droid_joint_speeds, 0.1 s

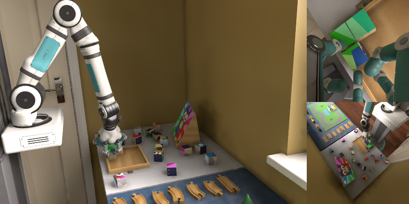R joints 2 26 143 65 26 25, 365 91 58, 0 40 -92, 0 -92 -40, 45, tips 0 -47 147, 26 -8 108, 13 18 147, -13 18 146, -25 -8 108. Torso joints 632. Base. Camera 258 -1185 631, 24 93 -27, 96 -26 -6

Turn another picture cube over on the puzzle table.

[-0.04, -0.27, -0.34, -1.07, 0.27, 0.67, 0.72, 0.000, 0.000, 0.000, 0.000, 0.000, 0.000, 0.000, 0.000, 0.000, 0.000, 0.000, 0.000, 0.000, 0.000, 0.000, -0.001, 0.000, 0.000, 0.00]
